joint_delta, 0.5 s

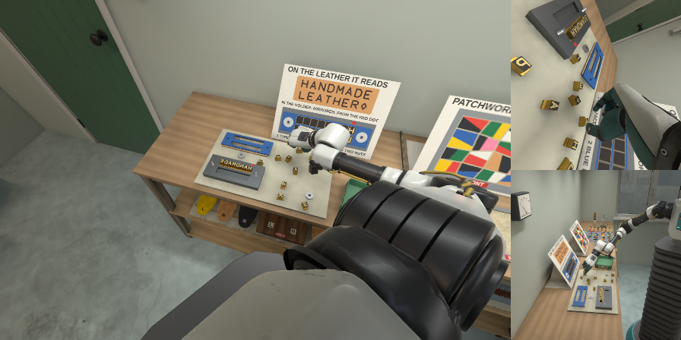R joints -23 55 97 31 -28 -12, 386 -534 79, 20 -42 -88, 91 41 1, 15, tips 15 25 125, 15 68 126, 6 44 74, -10 40 66, -21 39 59. Torso joints 447. Base. Head -38 55. Camera 46 -51 739, 45 -36 -82, -62 -78 0

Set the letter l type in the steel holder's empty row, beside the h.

R359606449310566957501t499501500i500500500m500500500r500500500l500500499 B500500500
